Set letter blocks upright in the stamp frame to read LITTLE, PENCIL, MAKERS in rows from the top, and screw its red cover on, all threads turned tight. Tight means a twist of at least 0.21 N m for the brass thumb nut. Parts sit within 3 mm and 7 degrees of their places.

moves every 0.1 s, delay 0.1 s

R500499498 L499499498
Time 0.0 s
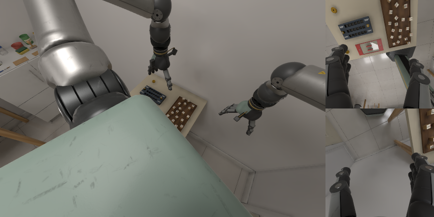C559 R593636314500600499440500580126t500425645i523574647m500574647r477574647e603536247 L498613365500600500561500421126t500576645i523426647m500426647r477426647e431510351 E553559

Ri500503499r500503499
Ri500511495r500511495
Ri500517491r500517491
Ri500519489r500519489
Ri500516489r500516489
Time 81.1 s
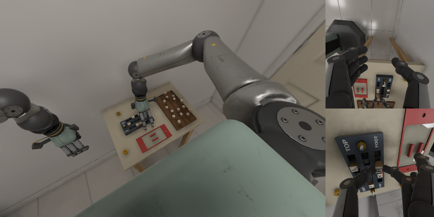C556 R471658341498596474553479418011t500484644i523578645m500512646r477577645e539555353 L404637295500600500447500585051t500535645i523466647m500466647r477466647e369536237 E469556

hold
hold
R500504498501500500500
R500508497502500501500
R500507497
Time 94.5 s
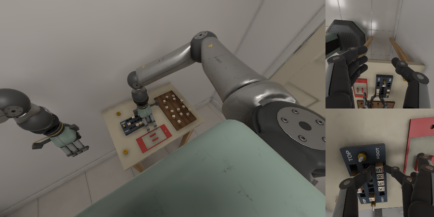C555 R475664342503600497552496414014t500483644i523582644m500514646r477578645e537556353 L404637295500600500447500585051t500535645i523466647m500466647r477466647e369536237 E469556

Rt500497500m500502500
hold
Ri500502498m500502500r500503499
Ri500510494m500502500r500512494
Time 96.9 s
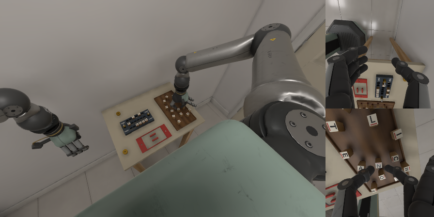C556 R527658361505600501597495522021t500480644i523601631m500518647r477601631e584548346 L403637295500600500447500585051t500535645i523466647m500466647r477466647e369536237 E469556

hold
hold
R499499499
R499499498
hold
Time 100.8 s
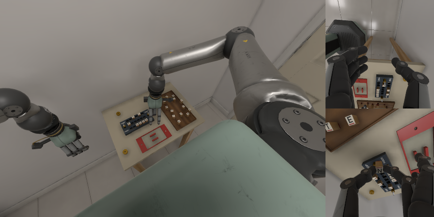C556 R487650348488599501513503401010t500485644i523579644m500513646r477580644e564552352 L404637295500600500447500585051t500535645i523466647m500466647r477466647e369536237 E469556

R456499485490555508500e471513502
R455499484489554508500e470512501
R463504487490546506500
R475512491492531504500
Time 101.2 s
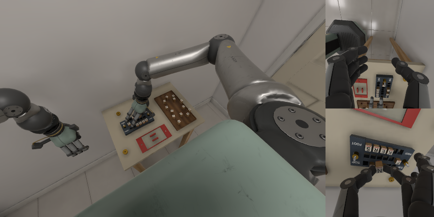C556 R467650342478598502437487423010t500485644i523578645m500513646r477579645e552558353 L404637295500600500447500585051t500535645i523466647m500466647r477466647e369536237 E469556

R487516495495517503500
R496515497498507502500
R501511499
R501507499
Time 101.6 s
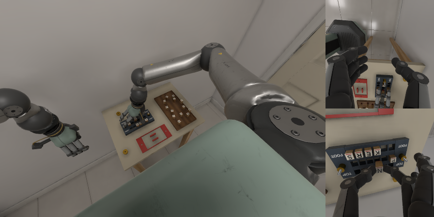C556 R460656339475597501417479448010t500485644i523578645m500513646r477579645e547565352 L404637295500600500447500585051t500535645i523466647m500466647r477466647e369536237 E469556

R501504499
R501501499501500500500
hold
hold
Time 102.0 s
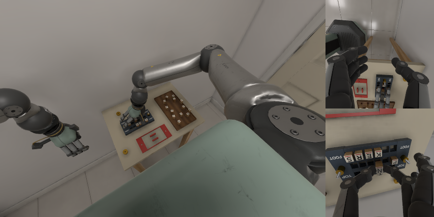C555 R460659339475597502417479448010t500485644i523578645m500513646r477579645e547566352 L404637295500600500447500585051t500535645i523466647m500466647r477466647e369536237 E469556

hold
hold
hold
R502499500
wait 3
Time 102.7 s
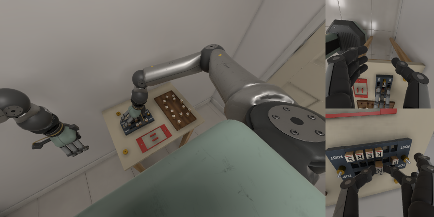C555 R460659339475597502417479448010t500485644i523578645m500513646r477579645e547566352 L404637295500600500447500585051t500535645i523466647m500466647r477466647e369536237 E469556

R499504500499500500500
R498508500499500501500
R498507499
R499504500
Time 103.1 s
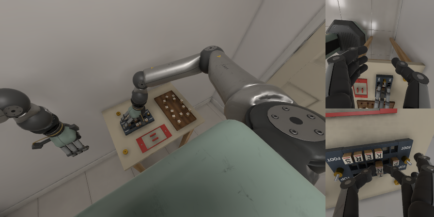C555 R459661340474597501418478448010t500485644i523578645m500513646r477579645e547568352 L404637295500600500447500585051t500535645i523466647m500466647r477466647e369536237 E469556

R502501499
R504500498
hold
R502501499499500499500
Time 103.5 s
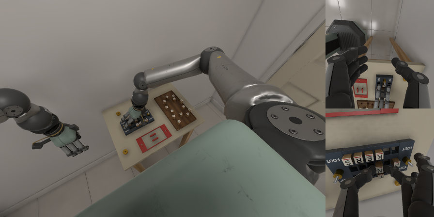C555 R460662339474597501418478448010t500485644i523578645m500513646r477579645e547568352 L404637295500600500447500585051t500535645i523466647m500466647r477466647e369536237 E469556

R499501500498500493500
R496501500497500487500
R495501499497500486500
R496500499498500488500
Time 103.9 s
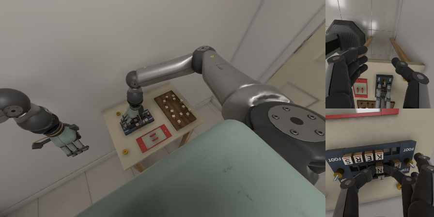C555 R459662340483599498416485448010t500485644i523578645m500513646r477579645e540567351 L403637295500600500447500585051t500535645i523466647m500466647r477466647e369536237 E469556

R498500499499500493500
R500501499
R501503500500500499500
R500504500
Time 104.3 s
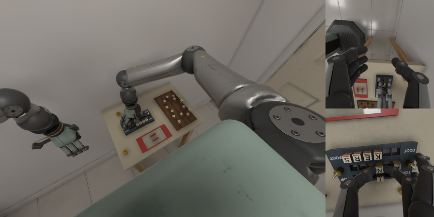C555 R458663340495600496415494448010t500485644i523578645m500513646r477579645e530566350 L404637295500600500447500585051t500535645i523466647m500466647r477466647e369536237 E469556

R500502500499500500500
hold
hold
hold
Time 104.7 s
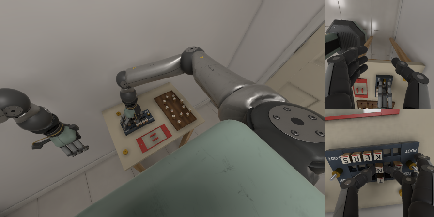C556 R458664340496600495415494448010t500485644i523578645m500513646r477579645e530567349 L404637295500600500447500585051t500535645i523466647m500466647r477466647e369536237 E469556

Rt500506498m500490496
Rt500501500m500499500
Rt500499500m500501500
hold
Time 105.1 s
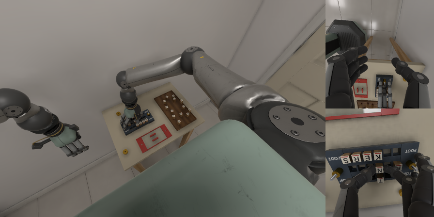C555 R458664340495600495415494448013t500484645i523578645m500514647r477579645e529567349 L404637295500600500447500585051t500535645i523466647m500466647r477466647e369536237 E469556

Rt500499499m500500499
Rt500499500m500500499
Rt500497500m500503500
Rt500497500m500503500
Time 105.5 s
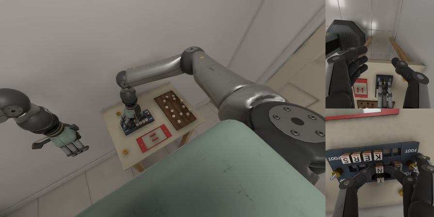C555 R458664340495600495415494449015t500482645i523578645m500515646r477579645e530567349 L404637295500600500447500585051t500535645i523466647m500466647r477466647e369536237 E469556

Ri500503499r500503499
Rt500499500i500513493r500513493
R501494499i500517491m500501500r500517489
R501485499i500516490r500514490
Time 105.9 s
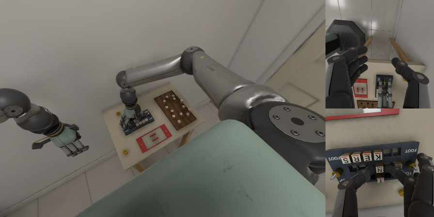C555 R458664340496600495415494449020t500480645i523585642m500518646r477587641e530567349 L404637295500600500447500585051t500535645i523466647m500466647r477466647e369536237 E469556

R506478500500501500500i500511491r500511491e503483504
R516477501500503500500i500504496r500508494e512474507
R532483503500507500500i500504496
R548492505500510500500i500505496r500503498
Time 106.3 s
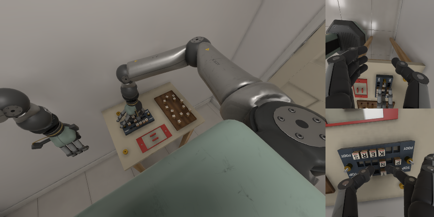C555 R461656340495600496413494450021t500480645i523595635m500518646r477600632e533560351 L404637295500600500447500585051t500535645i523466647m500466647r477466647e369536237 E469556

R557498507500512500500
R561500507500513499500i500503497
R560500507500513499500i500504496r500501499e555495496
R559499507500512499500i500504496
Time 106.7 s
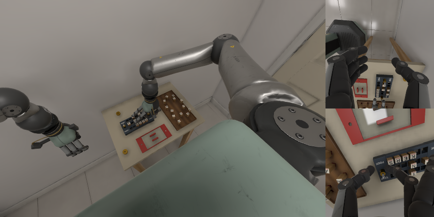C556 R487654343495600497405494468021t500480645i523598633m500518646r477602630e555558353 L404636295500600500447500585051t500535645i523466647m500466647r477466647e369536237 E469556

R558499506500512500500i500504497
R558500506500513500500
R551502505500511499500
R536507503500508499500
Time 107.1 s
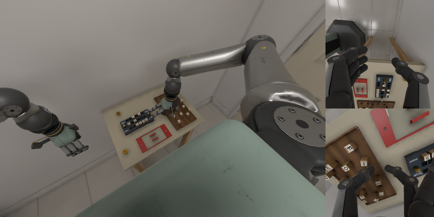C555 R512654347494600498401494487021t500480645i523603629m500518646r477601630e581556347 L403636295500600500447500585051t500535645i523466647m500466647r477466647e369536237 E469556

R518509501500504499500
R506507500
R500504500
R499501499500500500500
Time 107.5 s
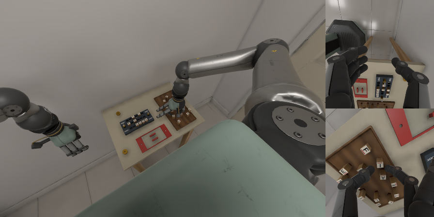C556 R519658348495600498400495492021t500480645i523603629m500518646r477601630e589557343 L403636295500600500447500585051t500535645i523466647m500466647r477466647e369536237 E469556

hold
hold
hold
R500506499e496498502
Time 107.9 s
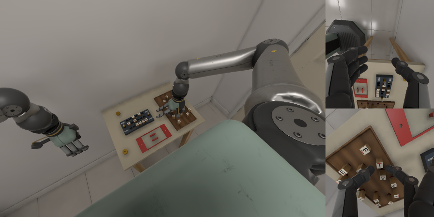C555 R519658347495600498400495492021t500480645i523603629m500518646r477601630e589557343 L403636295500600500447500585051t500535645i523466647m500466647r477466647e369536237 E469556

R500512499e495501502
R500512499
R500508499
hold
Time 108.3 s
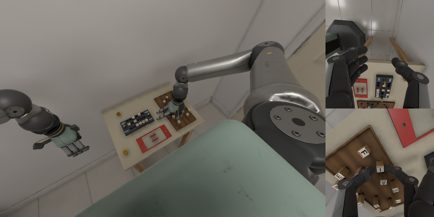C555 R519663347495600498400495492021t500480645i523603629m500518646r477601630e588559344 L403638295500600500447500585051t500535645i523466647m500466647r477466647e369537237 E469556

R500500499
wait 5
R499499499
hold
hold
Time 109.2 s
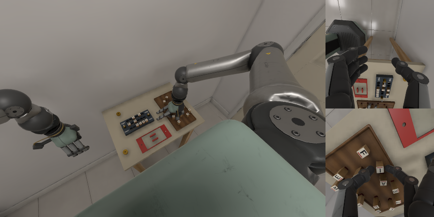C555 R518664348495600498400495492021t500480645i523603629m500518646r477601630e588560344 L403638295500600500447500585051t500535645i523466647m500466647r477466647e369537237 E469556

hold
Rt500503500m500497500
Rt500504500m500496500
Rt500504500m500496500
Rt500504500m500496500
Rt500504500m500495500
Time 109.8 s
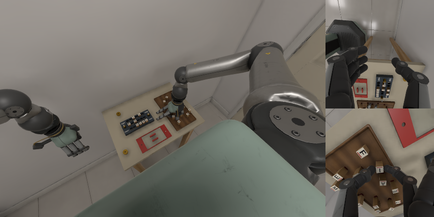C555 R518664348495600498400495492014t500483645i523603629m500515647r477601630e587560344 L403638295500600500447500585051t500535645i523466647m500466647r477466647e369537237 E469556

Rt500502499m500495498r500501499
Rt500507497i500497503m500488495r500498501
Rt500511495i500494505m500482491r500495504
R500496498t500512495i500493506r500493505
R500489498t500512495i500494505m500482492r500495504
